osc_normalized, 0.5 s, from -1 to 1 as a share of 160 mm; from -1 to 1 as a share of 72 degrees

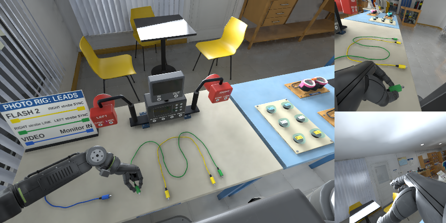R 318 -438 695, 88 31 -37, 45 -81 38, 81, tips 13 -10 103, 18 89 104, 3 90 105, -11 90 102, -24 88 86. L 297 55 52, -72 -11 -68, -33 92 20, 4, tips 13 -28 104, 13 -51 105, 5 -38 53, -8 -35 48, -18 -34 43. Base. Head -15 50. Camera 126 -21 684, 62 -17 -77, -26 -97 0

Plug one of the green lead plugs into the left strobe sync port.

[0.000, 0.003, 0.001, 0.000, 0.000, 0.000, -1.00, 0.000, 0.000, 0.000, 0.000, 0.000, 0.000, 0.000, 0.000, 0.000, 0.000, 0.000, 0.000, 0.000, 0.000, 0.000, 0.245, 0.157, 0.086, 0.104, 0.031, 0.445, 1.00, 0.005, -0.050, -0.019, 0.011, 0.044, -0.017, 0.000, 0.000, 0.000, -0.006, -0.005, -0.004, 0.000, 0.000, 0.000, 0.000, 0.000, 0.000, 0.000, 0.000]
